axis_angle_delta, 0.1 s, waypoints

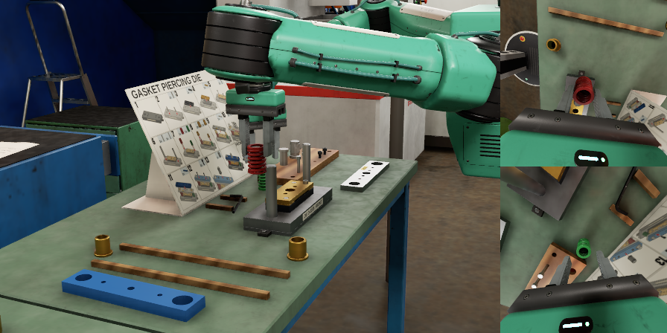R 650 -156 92, 0 0 -100, 71 71 0, 51. L 517 165 192, 0 0 -100, 100 0 0, 37. Base. Camera -46 1349 513, 42 -87 -26, -90 -43 -3

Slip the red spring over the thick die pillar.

right position: -0.1 0.0 0.0; rotation: -0.20 0.39 0.90 0.2
left position: -0.1 -2.3 1.1; rotation: -0.57 -0.79 0.21 0.2; gripper: 2.7
base: -0.1 0.0 0.0
